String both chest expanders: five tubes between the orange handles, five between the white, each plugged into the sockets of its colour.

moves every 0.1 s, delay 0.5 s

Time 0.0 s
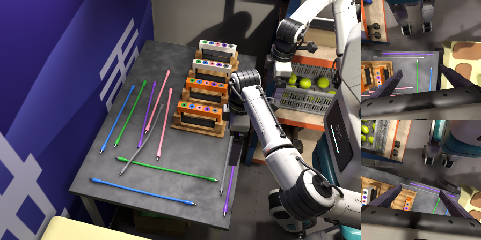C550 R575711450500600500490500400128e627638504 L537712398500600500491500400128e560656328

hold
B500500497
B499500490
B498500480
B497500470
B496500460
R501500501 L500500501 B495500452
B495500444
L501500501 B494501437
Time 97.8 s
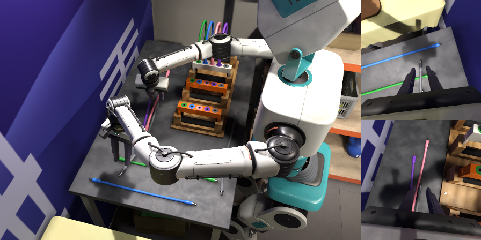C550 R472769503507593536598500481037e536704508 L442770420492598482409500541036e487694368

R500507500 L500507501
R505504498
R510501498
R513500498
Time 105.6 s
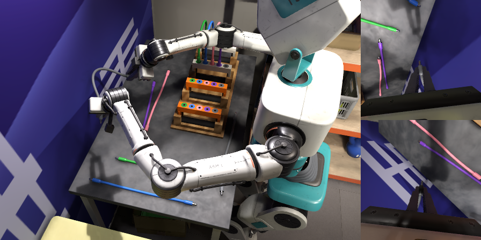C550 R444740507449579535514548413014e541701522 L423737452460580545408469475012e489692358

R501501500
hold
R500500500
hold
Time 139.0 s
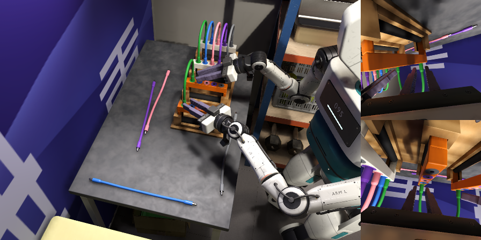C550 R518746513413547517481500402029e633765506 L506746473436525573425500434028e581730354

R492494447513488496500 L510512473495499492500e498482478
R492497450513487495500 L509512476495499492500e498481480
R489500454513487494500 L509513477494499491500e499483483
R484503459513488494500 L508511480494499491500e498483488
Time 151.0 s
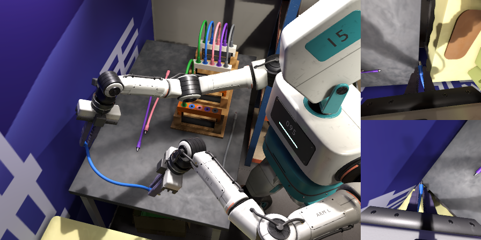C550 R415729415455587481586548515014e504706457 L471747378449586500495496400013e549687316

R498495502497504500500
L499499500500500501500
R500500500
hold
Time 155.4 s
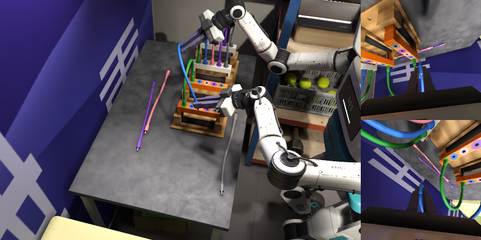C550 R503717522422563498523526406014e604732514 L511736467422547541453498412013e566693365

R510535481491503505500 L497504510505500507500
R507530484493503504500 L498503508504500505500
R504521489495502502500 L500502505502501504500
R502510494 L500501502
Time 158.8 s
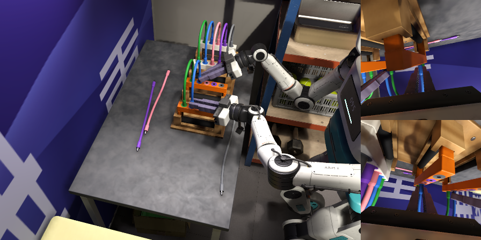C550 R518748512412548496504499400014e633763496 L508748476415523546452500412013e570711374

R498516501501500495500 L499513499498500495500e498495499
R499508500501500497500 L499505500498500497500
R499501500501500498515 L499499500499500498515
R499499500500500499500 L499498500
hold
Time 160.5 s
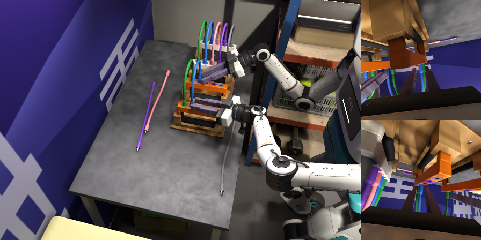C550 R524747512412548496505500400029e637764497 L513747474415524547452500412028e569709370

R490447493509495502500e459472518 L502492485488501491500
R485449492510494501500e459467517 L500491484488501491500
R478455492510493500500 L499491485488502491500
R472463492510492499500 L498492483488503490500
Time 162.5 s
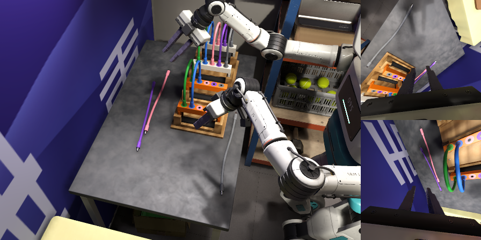C550 R485707498443582499563543435037e585694500 L515730432459589521424479439036e568676348

hold
L500500500 B501500500
B507500495
B519500486
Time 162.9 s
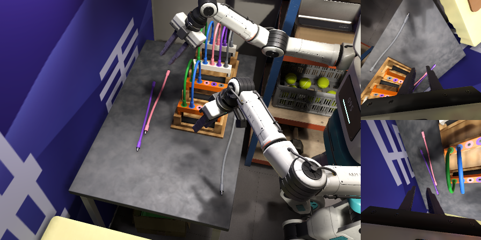C550 R484709498446584501566543439037e584692498 L514729430462590519421479442036e569675347

B532499475
R498503502 L498502502 B544499466
B553498459
B559498455
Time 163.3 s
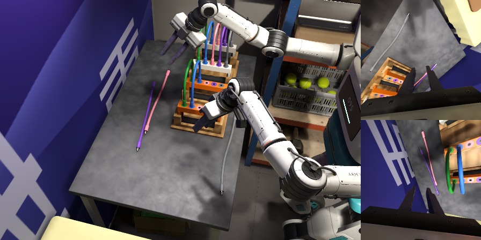C550 R484709498446584501566543438037e584692498 L514729430462590520421480442036e567675348

B562497453
B561497452
B558497454
B552498459
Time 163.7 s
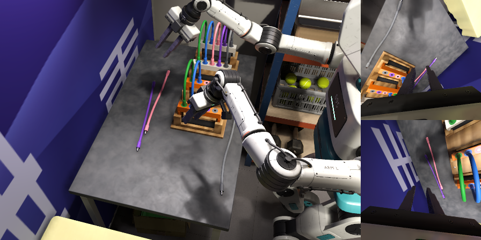C550 R476709515446584506560543433037e575692509 L501729445464590523417479448036e544675361

B544499466
B533499475
B520499485
R501498498 L501499498
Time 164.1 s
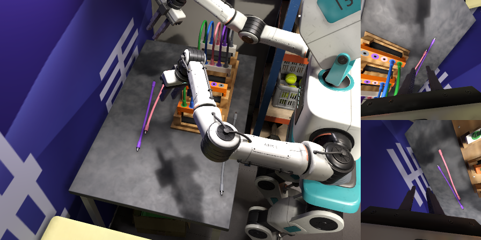C550 R466709546448584513550543425037e563692526 L480729474468590528410480461036e511675384

hold
hold
hold
R499502501
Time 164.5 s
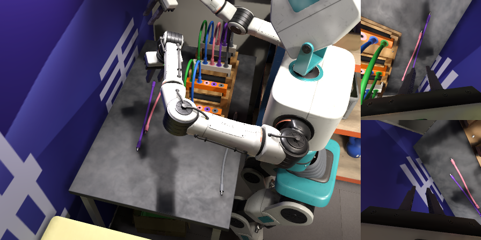C550 R462709568449584518543543421037e557692537 L469730494470591530407480470036e494675399

hold
hold
hold
R500501500 L500501500
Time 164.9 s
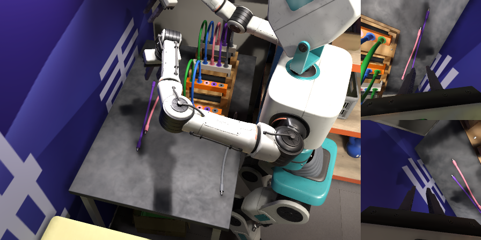C550 R462709568449584518543543421037e557692536 L469729494470590531407480470036e494675398

R500507498501498497500 L499505498498502499500
R501515497503496493500 L497511495495504498500
R501522495505493489500 L496517492492505497500
R503528493507491487500 L495521490490506497500
R505532492507491486500 L495523489489508497500
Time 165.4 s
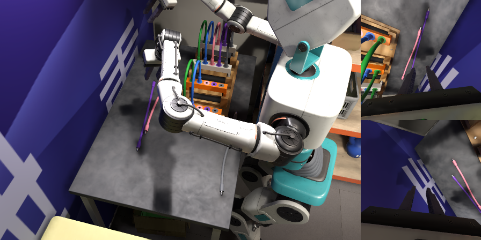C550 R462709568450584518543543421037e557692536 L469730494470591531407480470036e494675399

R507535492507491486500 L495524488489508496500
R508534492507490486500 L495524487489508496500
R509536492507490486500 L496523488490508496500
R510535492507490486500 L496523487490508497500
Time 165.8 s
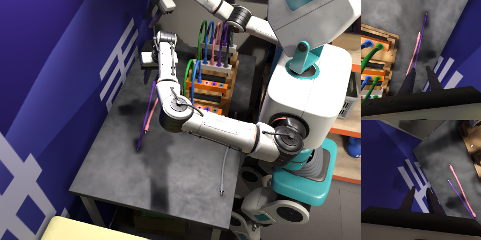C550 R463720565462590521559541430037e554690532 L467737490477595521404481481036e494678401

R511535492506489486500 L496523487490508497500
R513535493506489486500 L496523486490507496500
R514536494506490486500 L496522486489507496500
R515535494506490487500 L496522486489508497500e506506515
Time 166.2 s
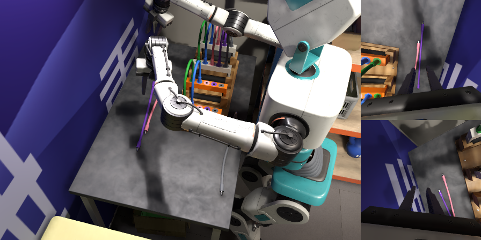C550 R466733562477594525574534442037e551692527 L465747486484598509401484494036e495682406

R518534496505490487500 L497522486490508497500
R520534499505490487500 L497521486491508497500
R520532500504490487500 L498520486491507497500
R517525501503492490500 L498515489493505497500
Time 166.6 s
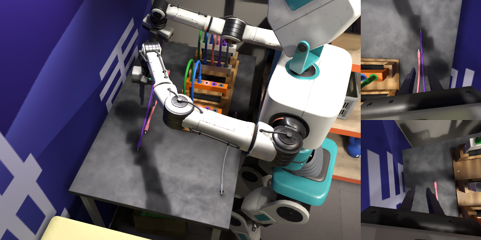C550 R471749559492595532588521458037e549696521 L464757479490599495401490508036e496687412

R513517501502495493500 L499510493495504498500
R507509500501497496500 L499505496
hold
hold
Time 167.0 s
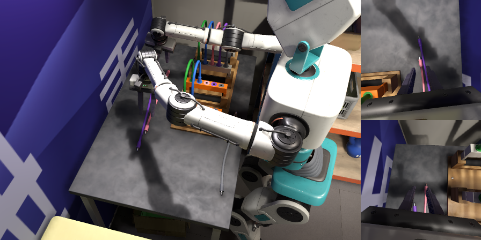C550 R479764558505592538596506473037e550707521 L462766473493598482402497521036e498691418

hold
hold
hold
hold
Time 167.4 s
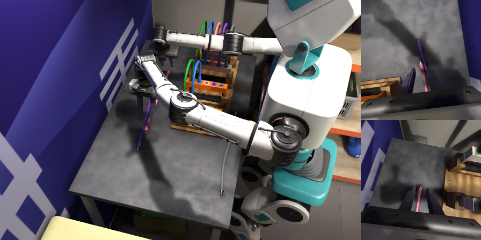C550 R483768558510591541598499479037e551710521 L462769471494597478403500524036e499693420

R501500500 L501500500
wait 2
R500500500
hold
R499502499500500500494 L499502501499500500488
R499506499500499500500 L499506501
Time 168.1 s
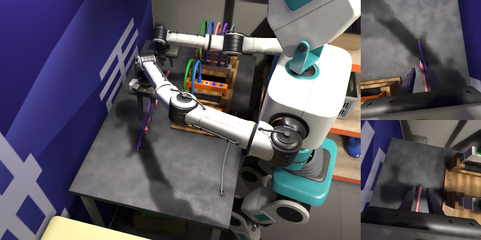C550 R483768558509591541598499479037e551711522 L462769471494597478403500524036e499693419

R499512498500498501500 L499512501
R499518499500498501500 L498518500500499500500
R498519499 L498519501
R499517499 L499517501
R500512500 L500513500
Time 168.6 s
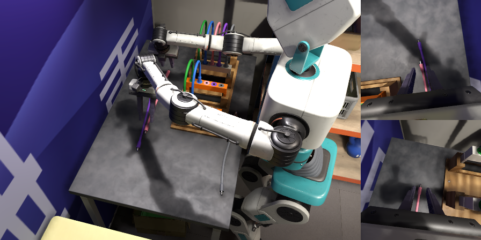C550 R483769558509591541598499479037e551711521 L462770472494597477403500524036e500694421

R500508501 L500509500
R500505500 L502505500
L508502498
L512500497
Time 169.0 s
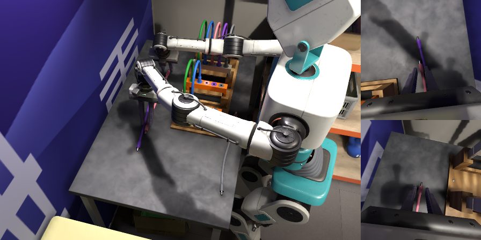C550 R482777557508591541598500481031e552714520 L461777472495597477403500523024e501699423

L513499497
L511501497
hold
L499501499
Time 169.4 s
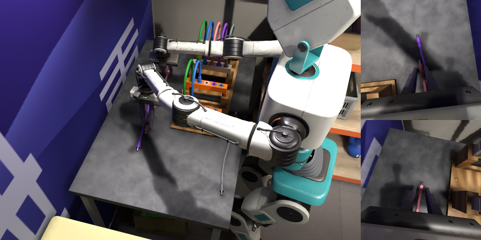C550 R483779558508591541598500481031e552715520 L463780471495597477403500523024e501700422

L495501500
R500502500 L495503501
R500504500 L497505500
R500506500 L499508500
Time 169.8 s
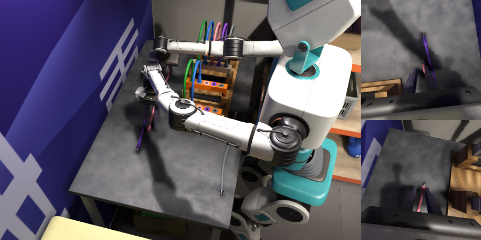C550 R483779558508591541598500481031e552715520 L467780471494597477403500523024e499699418

R499507500 L500511499
R499506500 L501512499
R499503500
hold
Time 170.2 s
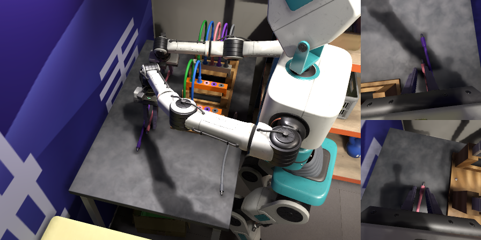C550 R483780558508591541598500481031e552715519 L465780471494597477403500523024e499700419

hold
R499501500500500499470 L503511497499500498475
hold
hold
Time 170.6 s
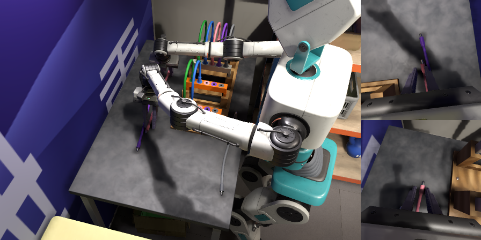C550 R483782558508591541598500481031e551715518 L465780472493597478403498523024e500700419

hold
hold
hold
hold
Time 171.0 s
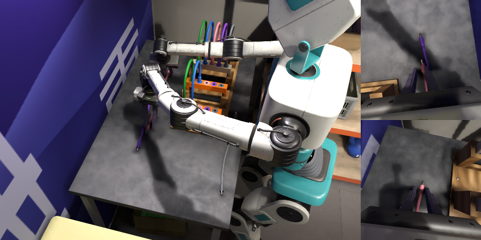C550 R483782558508591541598500481031e551714517 L464780471492597478403497523021e500700419

hold
hold
hold
hold
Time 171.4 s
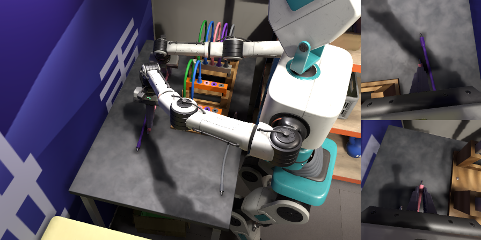C550 R483782558508591541598500481013e551714517 L465780471493597478403498523000e500700419

hold
R498502501
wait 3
L502505498e500498497
L502499498500501498524e498496497
L501495498e498494498
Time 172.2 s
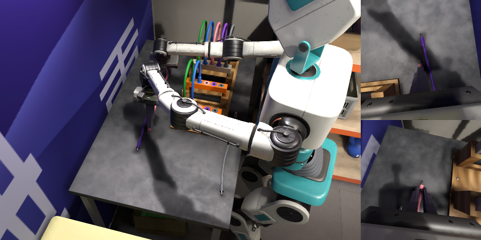C550 R483782558508591541598500481013e550713517 L465780471493597478403498523000e500700420

L500494499e499494498
L500496500e500497499
Re503504504 Le501501501
Re503506505
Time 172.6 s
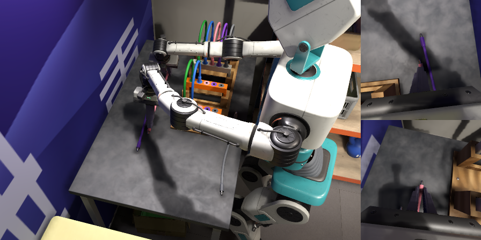C550 R482782558509591541598499481013e550713517 L465780471494597478403499523000e499699419

hold
hold
hold
hold
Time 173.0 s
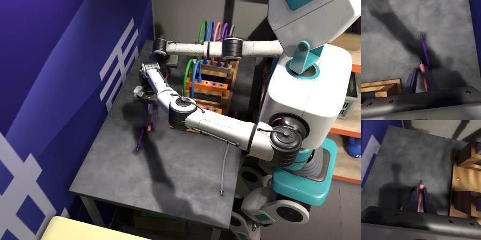C550 R482782558508591541598500481013e550712516 L465778471495597478403500524024e499697418

hold
L500501501
hold
L499502501
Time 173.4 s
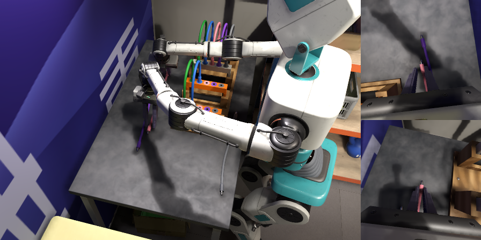C550 R482782558508591541598500481013e550714518 L465778471495597478403500524024e499698418

L498504500
L498508500
L499511500
L500510501e502503505
L500508501e502501503
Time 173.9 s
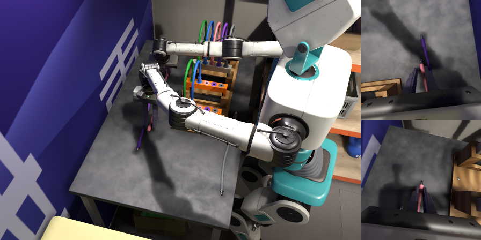C550 R482782558508591541598500481013e550713517 L465778471495597478403500524024e499699419

hold
hold
hold
L499501500500499500476
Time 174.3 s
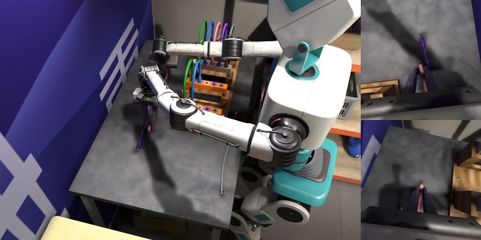C550 R482782558508591541598500481013e550713517 L465782471495597477403500524024e500700420

hold
L500501500500500500500
hold
L500500500
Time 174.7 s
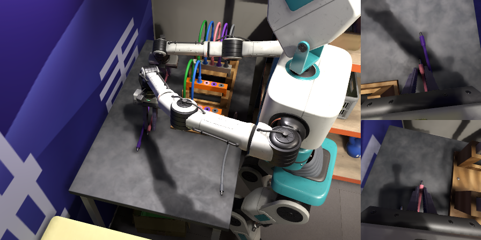C550 R482782558508591541598500481013e550713517 L465783471495597478403500524024e500701420

hold
hold
L500500500
hold
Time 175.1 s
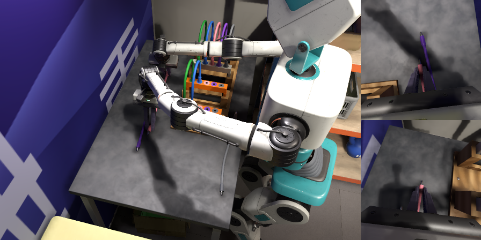C550 R482782558508591541598500481013e550713517 L465783471495597478403500523013e500701420

hold
R501495499497502501500 L499491503503499500500
R500486496493504502500 L498482506507498500500
R495471491492506504500 L498476507512497500500
R488459485492506506500 L499475505514496500500
R481455481493505508500 L499476501515496500500
R476456478494505511500 L499479498515496500500
R472459477494505513500 L497480494516495501500e490491452
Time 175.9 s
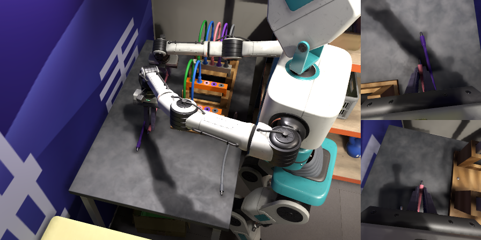C550 R482781557508592538598500479013e551712519 L464781472495598480402499522013e498698417

R470462477493505515500 L496479493518495502500e494491448
R471465476492505516500 L496478493518495502500e497497450
R473467478492505515500 L496479494518495502500e501502451
R476467478491506514500 L496478496518495503500
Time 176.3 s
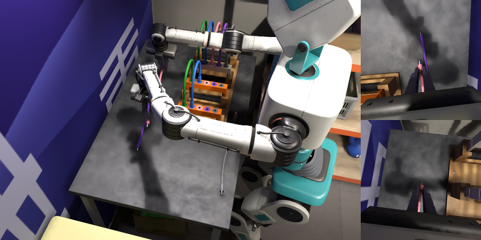C550 R476764551501596527595507471012e549704520 L464770473494600501401494516013e492694400

R480468475491506513500 L497478496517495503500
R483468476490507513500 L498476498518495503500
R485470476489507512500 L498475499518495503500
R487473478489507511500 L499475500517495503500
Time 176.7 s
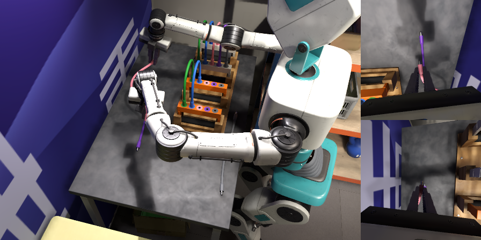C550 R464747541481597518589525462012e549700520 L462761470490596526401488506013e491692378

R490476481490507510500 L500477501515495503500
R494483487492506508500 L501482500512496502500
R496489492494504506500 L501487500508498501500
R498495496497502503500 L501494500504500501500
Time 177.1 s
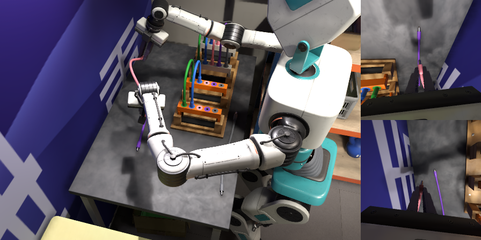C550 R455733530463593507578535449012e549700521 L461750469483585550402483494013e494693361

hold
R500499500 L500500500
hold
B499500500
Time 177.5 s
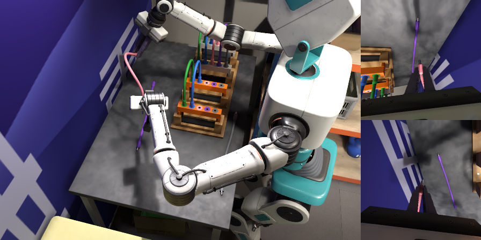C550 R451724523451587499568537437012e550703521 L461741469476572565403482484013e497695352

B490500499
B475500496
B461500493
B452500492
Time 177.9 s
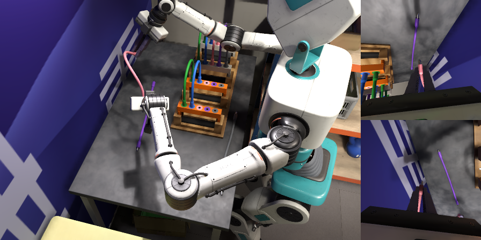C550 R451723522450586498566537435012e550703521 L461740469476570567403482484013e497695351

B451500492
R500501500 B459501493
B473501495
hold
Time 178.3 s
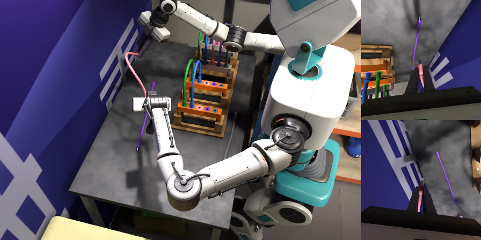C550 R457723521450587498566537435012e559703518 L467741467477571567403482485013e505695348

hold
B500500500
hold
hold
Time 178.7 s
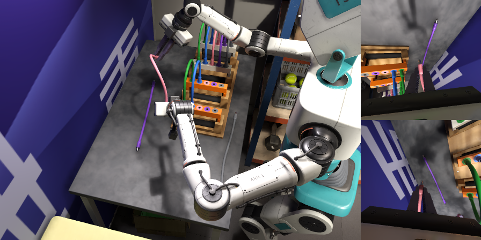C550 R479722514449586500564538433012e577703510 L487740461477570567403481487013e519695342

hold
hold
R502498502498502503500 L503498501502499500500
R504496504495505506500 L507496503505499501500
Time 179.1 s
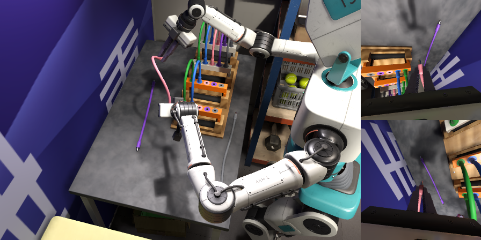C550 R479723515450586500564537433012e577703510 L487740461478571567403482487013e520695342

R508495507492508508500 L511495505508499500500
R510494508490509510500 L513494505510499500500
R513493508489510511500 L514493505511499500500
R514493508489511510500 L514493505511499500500
